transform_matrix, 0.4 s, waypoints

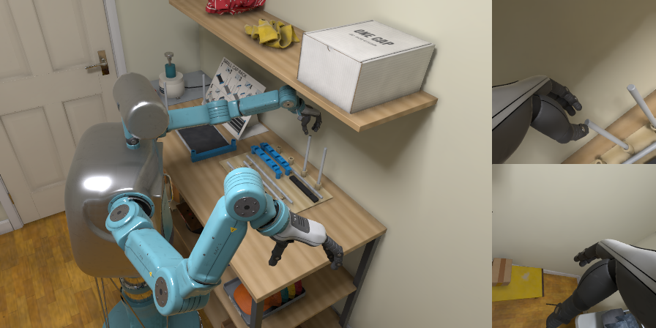R 438 -514 512, 9 -1 -100, 98 -17 9, 96, tips 15 -12 123, 21 106 124, 4 106 125. L 732 314 257, 12 5 -99, -91 -39 -13, 26, tips 15 -27 124, 24 -67 125, 7 -68 125. Base. Camera 234 -960 1122, 14 77 -62, 99 -15 4
right matrix: 0.169 0.982 0.086 0.438 0.986 -0.168 -0.012 -0.514 0.002 0.087 -0.996 0.512; gripper: 0.096; thumb: 0.015 -0.012 0.123; index: 0.021 0.106 0.124; middle: 0.004 0.106 0.125
left matrix: 0.389 -0.913 0.123 0.732 -0.921 -0.385 0.053 0.314 -0.001 -0.134 -0.991 0.257; gripper: 0.026; thumb: 0.015 -0.027 0.124; index: 0.024 -0.067 0.125; middle: 0.007 -0.068 0.125
base: 0.000 0.000 0.000

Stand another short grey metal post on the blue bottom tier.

right matrix: 0.169 0.982 0.086 0.438 0.986 -0.168 -0.012 -0.515 0.003 0.087 -0.996 0.512
left matrix: 0.388 -0.913 0.125 0.732 -0.922 -0.385 0.052 0.314 0.001 -0.135 -0.991 0.202; middle: 0.007 -0.067 0.125
